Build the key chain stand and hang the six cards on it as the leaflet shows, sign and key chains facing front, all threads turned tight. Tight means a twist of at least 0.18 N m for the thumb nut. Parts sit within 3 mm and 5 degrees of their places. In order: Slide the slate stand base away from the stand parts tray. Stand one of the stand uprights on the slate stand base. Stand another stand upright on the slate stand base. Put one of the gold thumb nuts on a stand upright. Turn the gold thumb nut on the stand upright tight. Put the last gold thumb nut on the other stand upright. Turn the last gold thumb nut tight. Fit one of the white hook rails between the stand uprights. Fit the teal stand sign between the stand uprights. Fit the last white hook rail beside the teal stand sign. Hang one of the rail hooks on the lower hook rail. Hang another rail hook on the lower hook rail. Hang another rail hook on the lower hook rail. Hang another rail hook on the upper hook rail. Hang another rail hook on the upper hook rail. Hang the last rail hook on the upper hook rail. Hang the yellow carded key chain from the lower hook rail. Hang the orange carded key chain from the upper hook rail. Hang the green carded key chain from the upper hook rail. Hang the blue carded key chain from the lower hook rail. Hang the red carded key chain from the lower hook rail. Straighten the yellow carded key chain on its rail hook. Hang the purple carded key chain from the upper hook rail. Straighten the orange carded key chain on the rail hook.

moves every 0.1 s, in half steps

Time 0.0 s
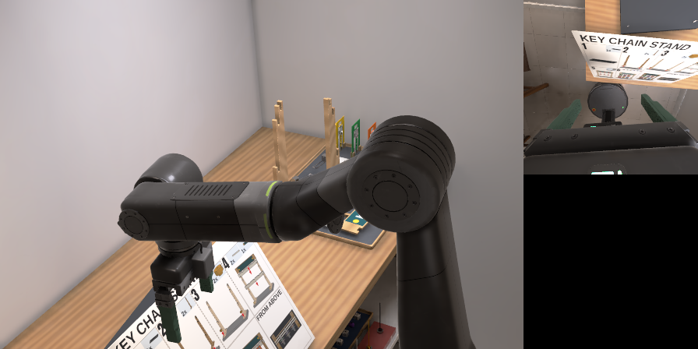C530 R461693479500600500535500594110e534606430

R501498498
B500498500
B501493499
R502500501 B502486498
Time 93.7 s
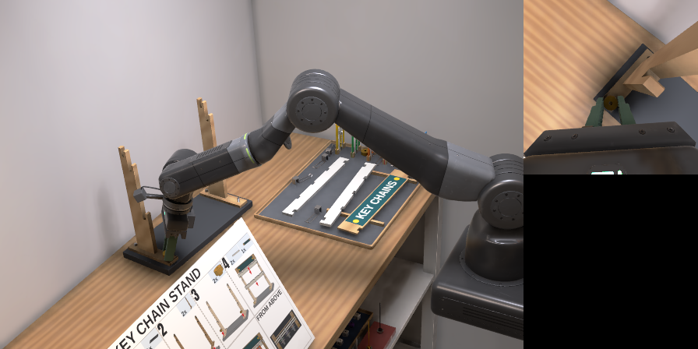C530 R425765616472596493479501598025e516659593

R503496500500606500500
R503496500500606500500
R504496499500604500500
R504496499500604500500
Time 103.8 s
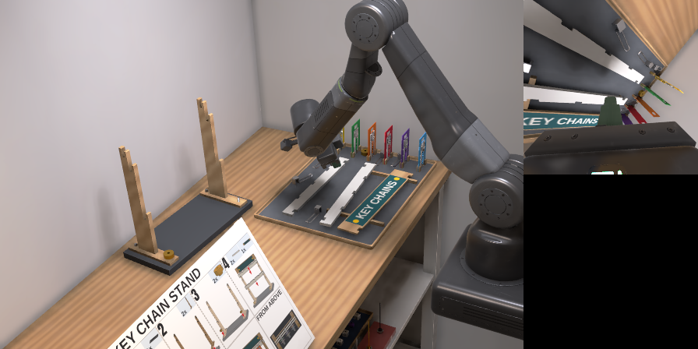C530 R535754692533582547480457588000e551632625

R593508580507454457500
R579510581505454455500
R557512582505456451500
R536510581503458449500
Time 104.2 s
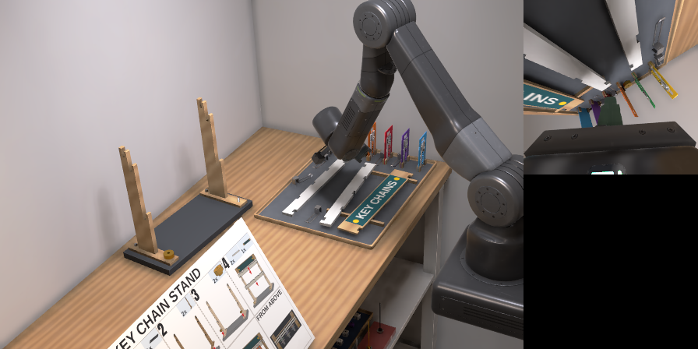C530 R552756709540568562439469573000e556638638

R510510581504462446500
R496510579503464449500
R493514572502472458500
R499514557502482470500
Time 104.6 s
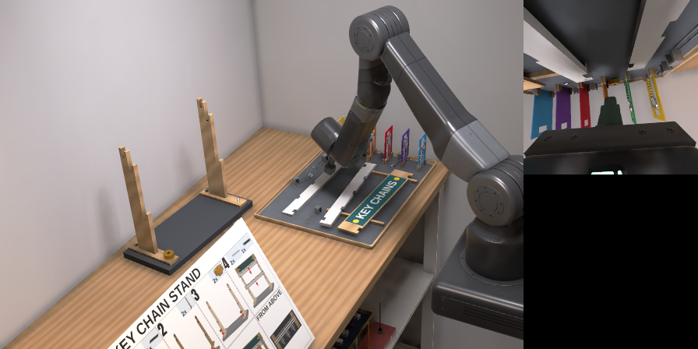C530 R553759726545552573416496555000e555649649

R500508533502490486500
hold
hold
hold
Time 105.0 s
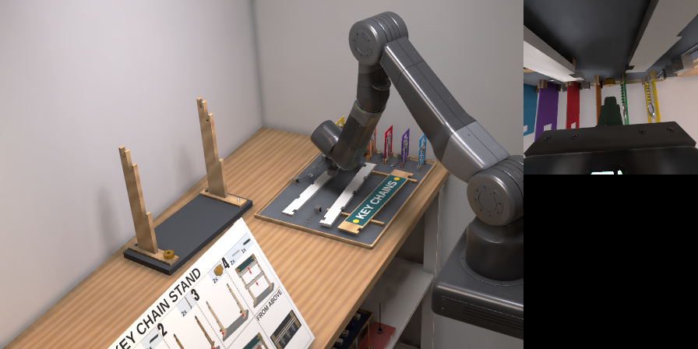C530 R553760730545549575414501551000e555652652

hold
hold
R498498497
hold
R499500496
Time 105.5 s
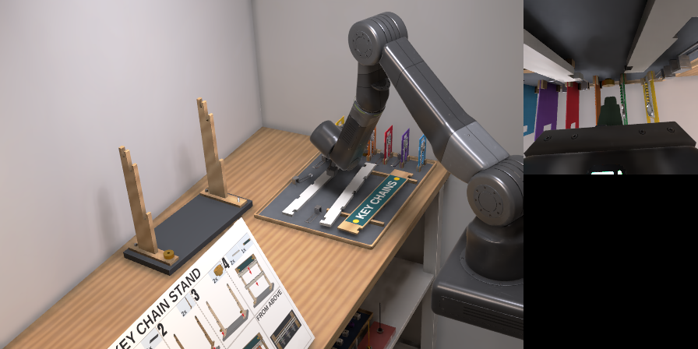C530 R552760730545549575414501551000e554653652

hold
R500498497
hold
R502498499
R505502503
R509508511
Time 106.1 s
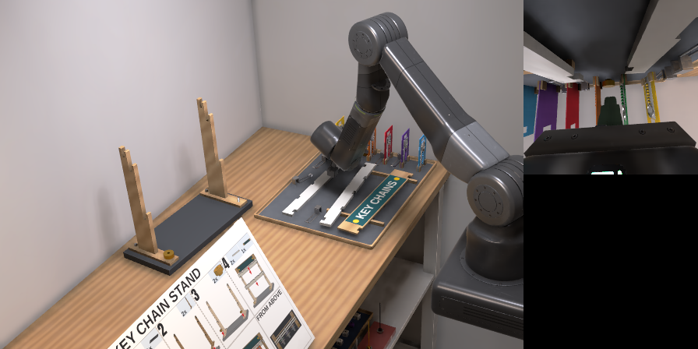C530 R553761731545549575414501551000e555653652

R515514519
R519518524503502500500
R520518525
R516518520
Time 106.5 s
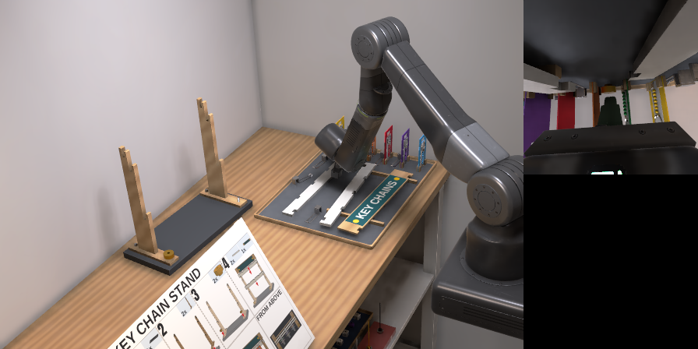C530 R556765736545548575414500552000e556657657

R514512514
R507508509
R504504505
hold
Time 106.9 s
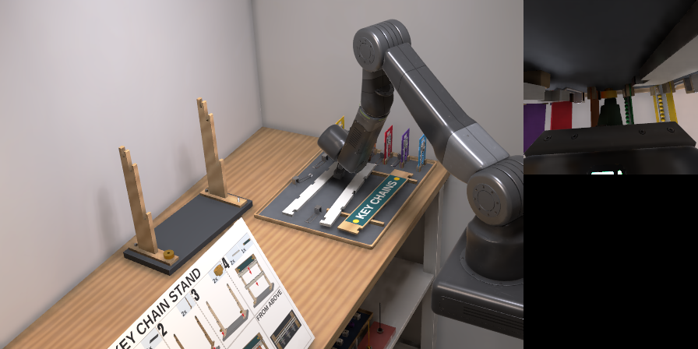C530 R558767739545548575414500552000e557659659

R499500496
R494498487
R488498479
R486498473
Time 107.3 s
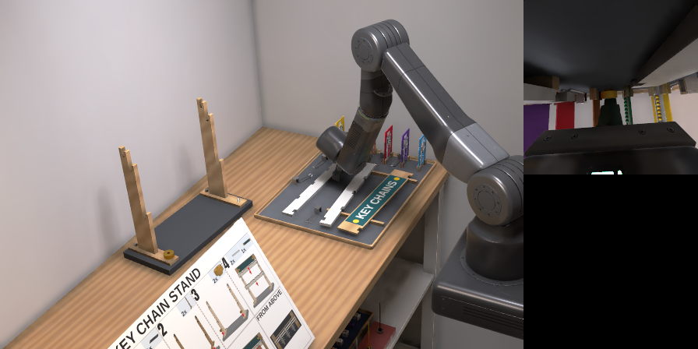C530 R556767736545548575414500551000e556659658

R486498473
R485498471
R485500471
R484500470
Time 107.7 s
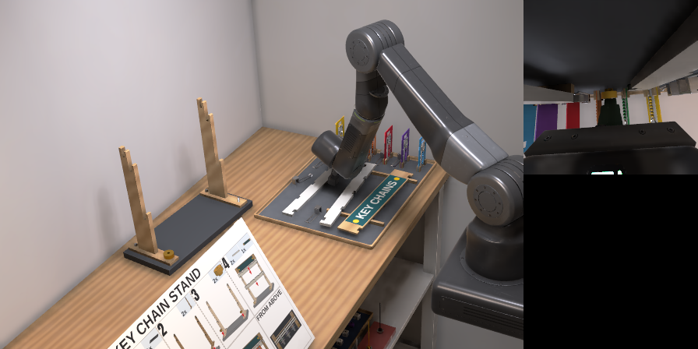C530 R553767730545548575414500551000e553658655

R485500471
R485498471
R485498471
R485498471
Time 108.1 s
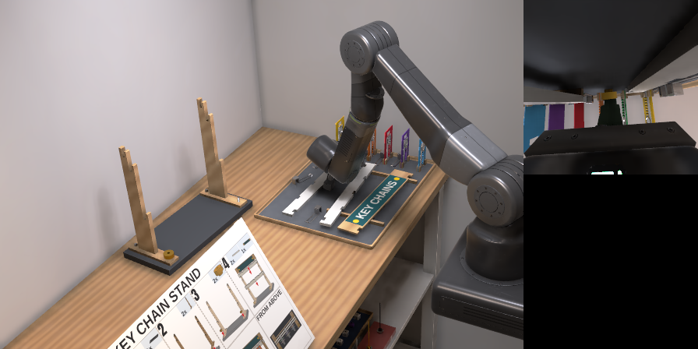C530 R550767724545548575414500551000e550657652

R486498473
R490498477
R493498485
R495498491
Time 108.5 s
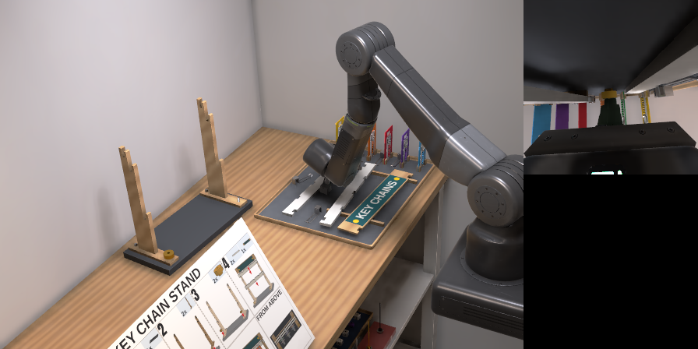C530 R547767721545548575414500551000e547657649

hold
hold
hold
R502486499
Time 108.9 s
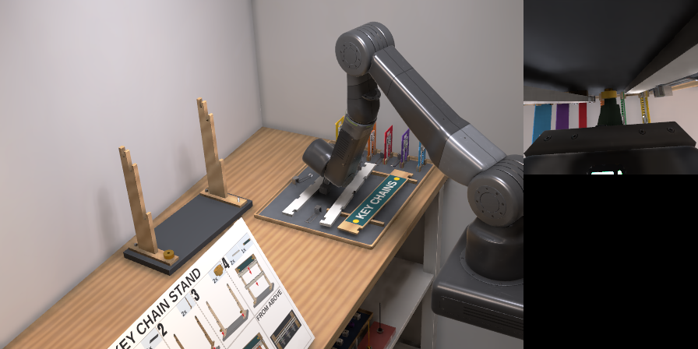C530 R547767720545548575414500552000e547657649

R500474497500502503536
R499468493498508514500
R499474488495518527500
R496484485491528540500
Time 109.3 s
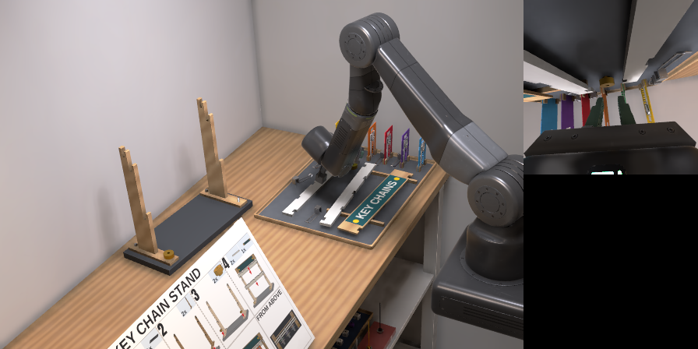C530 R547762719545556570420490559035e549651646

R494494482488534550500
R492498481489538554500
R492498481489538554500
R491498482489538554500
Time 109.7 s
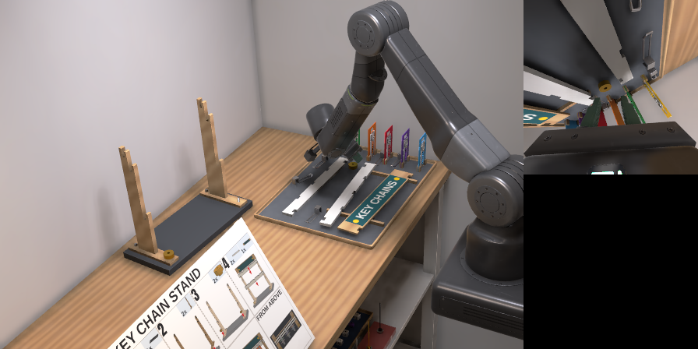C530 R545762715535577553447469579036e553643642

R491496482489538554500
R491496482489538554500
R490494480489538554500
R488494481489538554500
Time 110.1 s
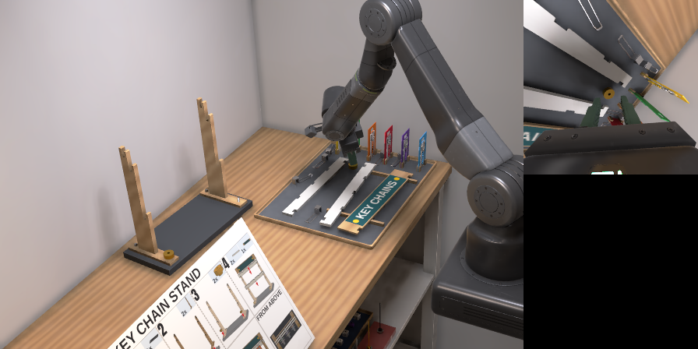C530 R543761712514591540486462591036e560636639

R490496485489538554500
R498502494491540553500
R508508504492542552500
R516508508491546547500
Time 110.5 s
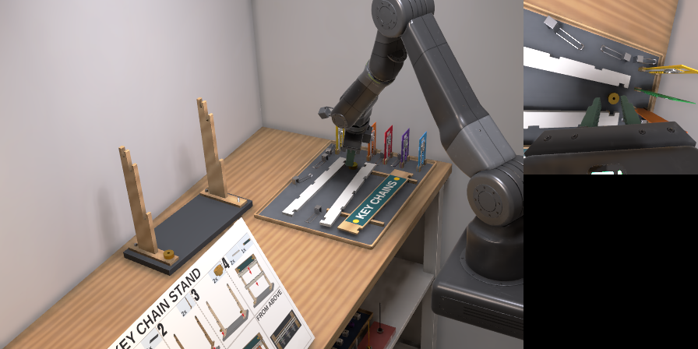C530 R543762712489593534528470591036e566633640

R522502506489548544500
R520496500488550543500
R516492495489548541500
R510500497489540534500
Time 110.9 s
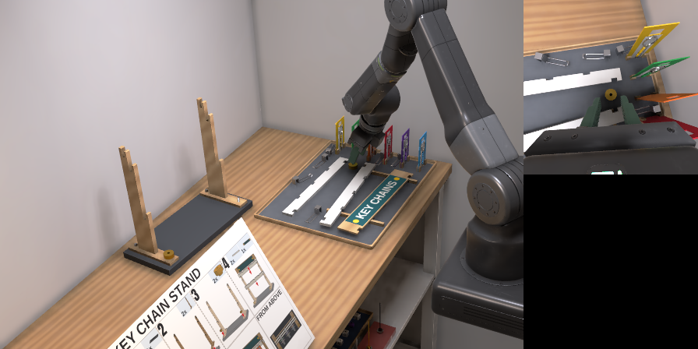C530 R547762712472590534564491576036e573631642

R506506501491528525500
R501506502496516514500
R500502497
hold
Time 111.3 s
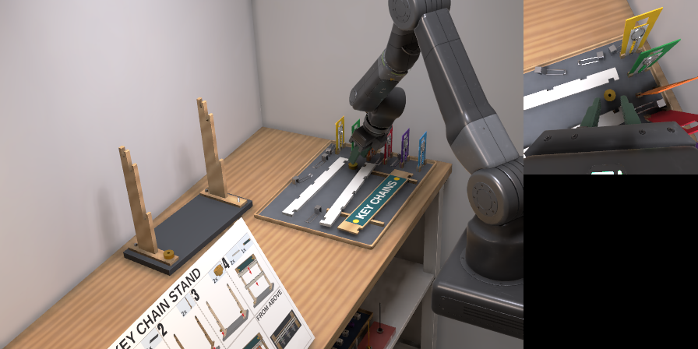C530 R547763713468588534572500569036e575631644

hold
R500498497
hold
R499502498
R496510501
R491520505
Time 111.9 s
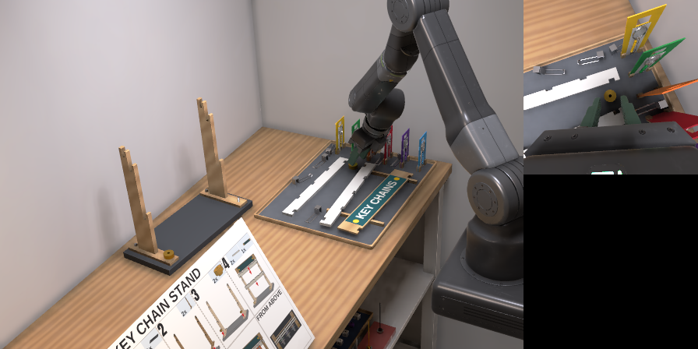C530 R546765713468588534572500569036e575632645

R488530507498498501500
R489528509
R494520505500500500500
R496508501
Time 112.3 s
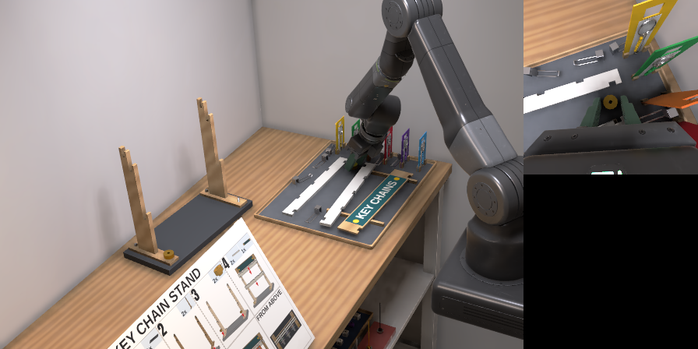C530 R544770715467589533572500570036e572637649

R499502498
hold
R502498499500500500464
R500498497
hold
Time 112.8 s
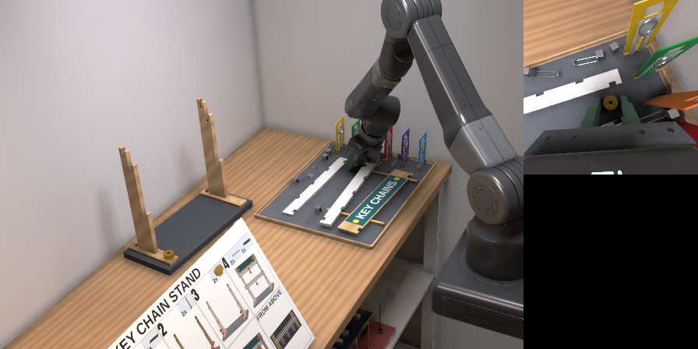C530 R544771715467589533572500570036e572637649

hold
hold
hold
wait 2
R505486493
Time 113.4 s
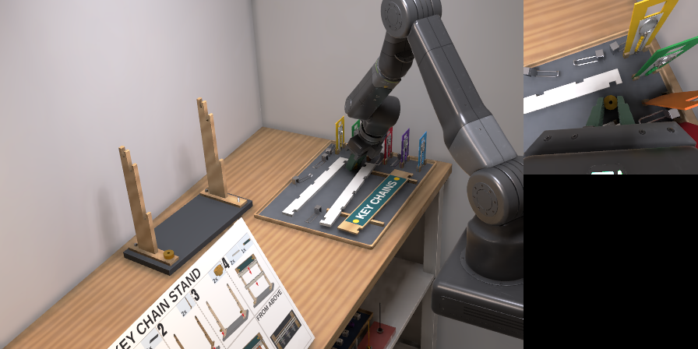C530 R544770715467589533572500570023e572637649

R507474487500498500500
R498460478502492499500
R482454471499482496500
R448458462497466492500
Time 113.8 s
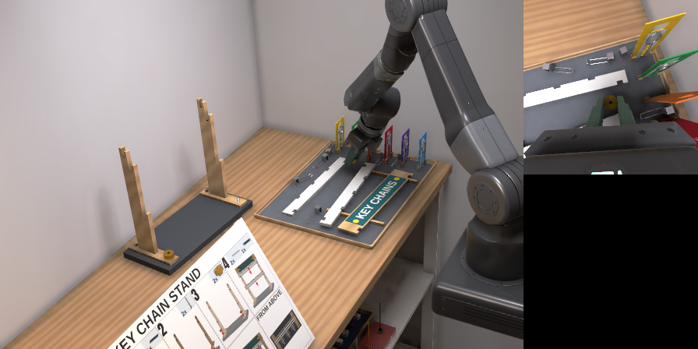C530 R543763711467589531567499574023e573632644

R417466459496452488500
R396474455496444485500
R390476451495440487500
R393478442494438489500
